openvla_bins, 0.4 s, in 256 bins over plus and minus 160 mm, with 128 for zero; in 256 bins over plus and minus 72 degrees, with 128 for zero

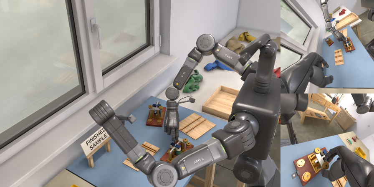R 181 221 1612, 4 84 54, -9 54 -84, 31, tips 15 24 124, 24 70 125, 6 70 125, -10 40 66, -21 39 60. L -84 175 1250, 4 83 55, -25 54 -80, 17, tips 15 -24 124, 15 -69 126, 7 -43 74, -10 -40 66, -21 -40 59. Base. Camera 1167, -4 -84 -54

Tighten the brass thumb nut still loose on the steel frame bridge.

127 128 129 125 59 83 78 128 130 129 128 129 128 127 127 128 128 128 128 128 128 128 127 129 128 128 128 128 45 128 128 128 128 128 128 128 128 128 128 128 128 128 128 128 128 128 128
